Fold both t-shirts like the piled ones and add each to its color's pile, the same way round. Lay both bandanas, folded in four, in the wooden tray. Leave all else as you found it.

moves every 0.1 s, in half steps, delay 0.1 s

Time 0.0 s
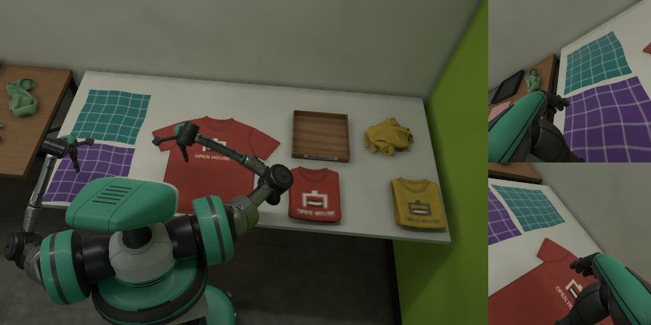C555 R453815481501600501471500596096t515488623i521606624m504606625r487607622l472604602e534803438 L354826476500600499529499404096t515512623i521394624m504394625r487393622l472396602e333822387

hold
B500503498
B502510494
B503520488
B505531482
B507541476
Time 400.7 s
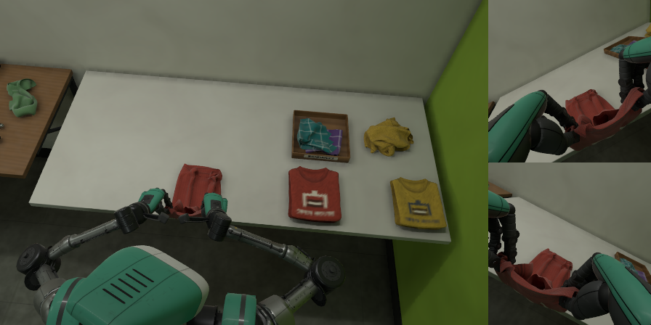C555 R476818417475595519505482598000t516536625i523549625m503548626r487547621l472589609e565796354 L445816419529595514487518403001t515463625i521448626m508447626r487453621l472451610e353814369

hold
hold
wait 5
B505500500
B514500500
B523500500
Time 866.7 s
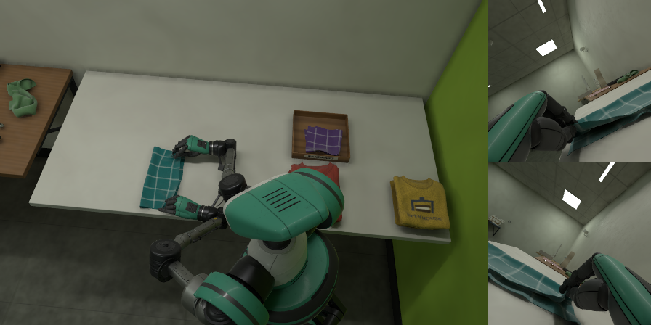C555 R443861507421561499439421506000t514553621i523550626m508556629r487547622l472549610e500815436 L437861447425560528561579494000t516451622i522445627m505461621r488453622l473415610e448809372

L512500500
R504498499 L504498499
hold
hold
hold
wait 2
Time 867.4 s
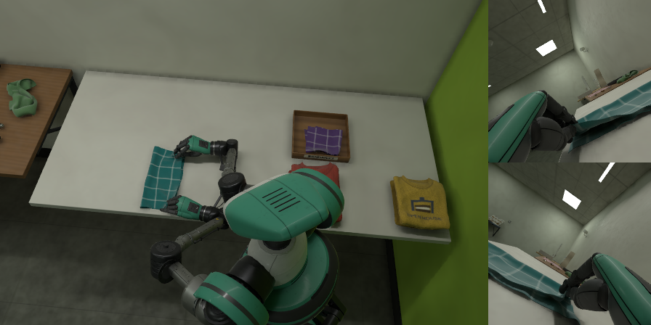C555 R445862507421561499439421506000t514553621i523550626m508556629r487547622l472549610e500814436 L439861447425560528561579494000t516451622i522445627m505461621r488453622l473415610e449811371

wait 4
R500498500t506529482i495477488m497483491l500501500 Lt504471482i496528487m500502499l500501500
R500496500t504516491i496486493m497488493r500505500l499505500e497492505 L500498500t502483490i497517493m500494501r499495501l500505500e499510494
R500494500t502492500i498502498m498500495r500510500l499512501e495486507 L500496500t500505500i499502498m499485504r500490500l499509501e498512490
R502494500t502476503i499509499m499510498r499520502l500514500e495486507 L500496498t499520503i499493499m499473507r499480502l499512500e498512490
R502494500t503473504i500515501m499509498r500514500l501514500e497488505 L500494500t499523503i500490498m499474506r500485500e498510492
R500496500t505471505i499518501m499506498l501508499e497488507 L500496500t498523503i499491498m499479503r500492499l500506499e498512492
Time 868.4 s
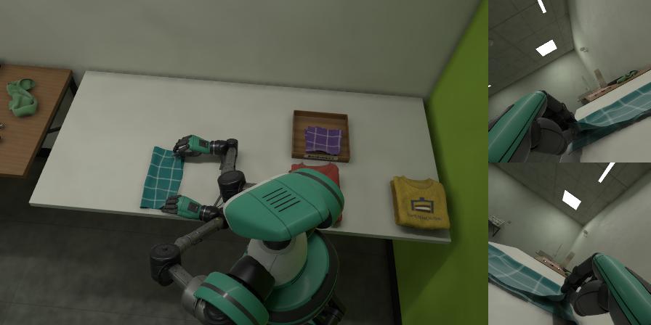C555 R445861507421561499439421506001t512543622i521555624m504563626r487562623l472562610e499812437 L439861447425560528561579494003t516461623i521440626m504444625r487438623l472427610e449812370

R500496500t502488501i499510500m500501498e497488507 L500496500t500508501i500495500m500494500l501504499e498512492
R500496500t500499500i500502500m500499500e497490507 Lt501500500i500499500m500499500e498510492
Rt499504500i500498500l500501500 Lt500497500i500501500m500502500
hold
Ri500499500 Li500501500
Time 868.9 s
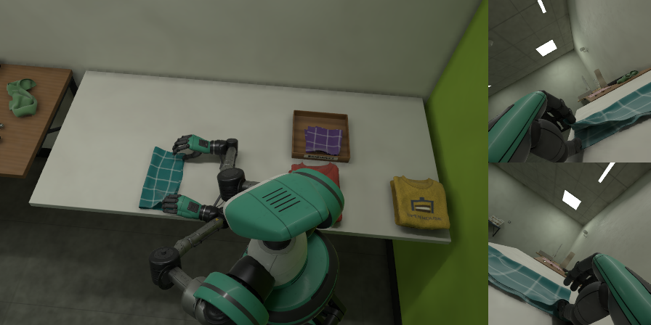C555 R445860507421561499439421506023t515528624i521566625m504565626r487566622l472568609e498809438 L439860447425560528561579494023t515472624i521434625m504434625r487434621l473432609e448815368

hold
L502498500
R506496501 L508496498
R514494499e496488503 L516494497502500498500e503510495
R524490497502498498500e493476506 L524490497501500496500e506520491
R530486498501498496500e491470506 L528488496499500496500e508522490
R530480498499500494500e489468504 L530482498499500496500e507518492
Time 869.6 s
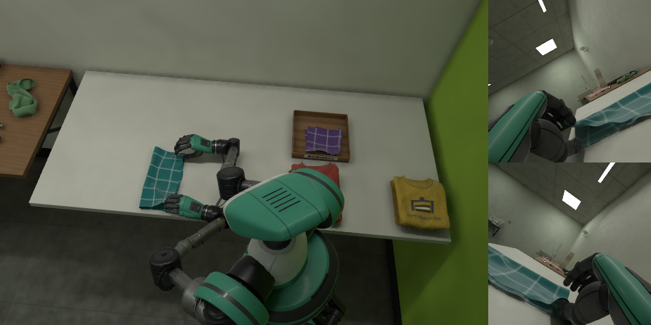C555 R447859507421562499438422506022t515528624i521566625m504565626r487566622l472568609e498807438 L442859447426561528562578494022t515472625i521435625m504435625r487434621l473432609e449817367

R528478498499500494500e489464504 L530478498499500494500e510526488
R524474497501498494500e489460506 L526474497501500494500e510532481
R524472499501498494500e491458506 L522472497501500496500e512534479
R520468498499500494500e493456506 L520470498499500496500e513528483
R518468498499500494500e493456506 L516468499499500496500e514524487
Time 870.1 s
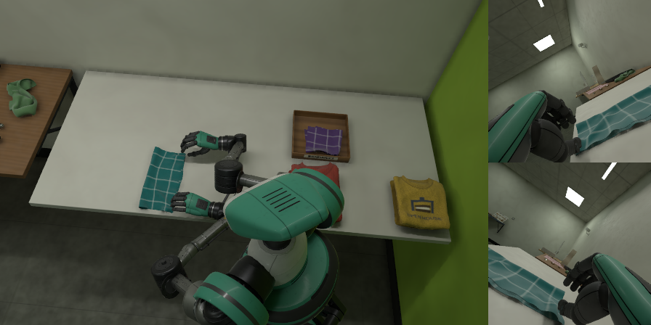C555 R454854506424566499435425506022t515528624i521566625m504565626r487566622l472568609e495797440 L449854446429565528566575494022t515472625i521435625m504435625r487434621l473432609e451823364

R514468499499498494500e495460503 L514468497501500496500e510518490
R510474500499498494500e496468503 L510474498501500496500e509514492
R506478501e498474502 L506478499e505510495
R504484501500500498500e498478502 L504484499e504506497
Re500488502 L502492500500500500500
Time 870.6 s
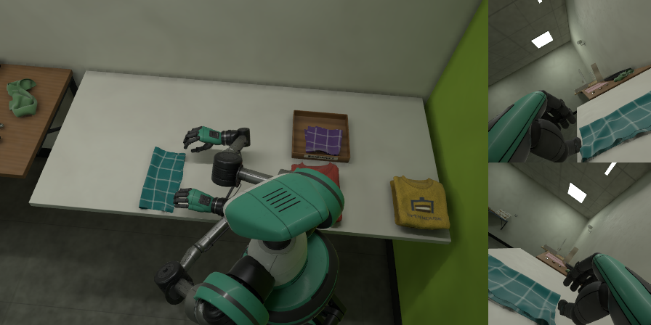C555 R458847506427569498431428507022t515528624i521566625m504565626r487566622l472568609e494788441 L452847446432568527569572494022t515472625i521435625m504435625r487434621l473432609e454828361

R500496500
hold
hold
hold
B500504497
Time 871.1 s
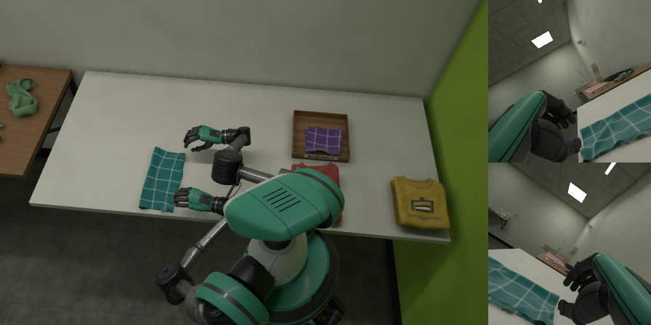C555 R458846506428569498431428507022t515528624i521566625m504565626r487566622l472568609e494787441 L453846446432568527569572493022t515472625i521435625m504435625r487434621l473432609e454828361

B500510490
B501518482
B502525474
B502533467
B502540459
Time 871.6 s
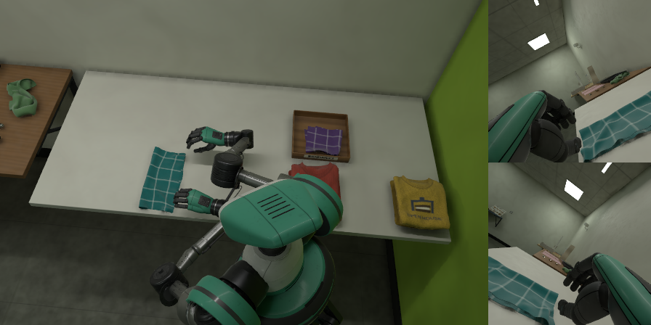C555 R461846504427569502432428511022t515528624i521566625m504565626r487566622l472568609e493787438 L453846444433568531569572490022t515472625i521435625m504435625r487434621l473432609e450828360

B503546452
B504552446
B505557441
B506562436
B506566432
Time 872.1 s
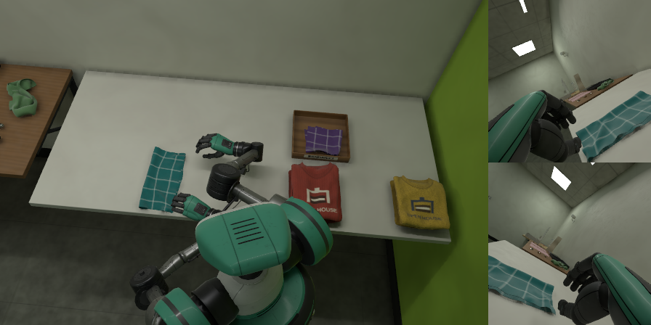C555 R472846497429569515435428523022t515528624i521566625m504565626r487566622l472568609e491787427 L452846440440568543565572477022t515472625i521435625m504435625r487434621l473432609e435828357

B506569429
B507572426
B508574424
B507574423
B507574424
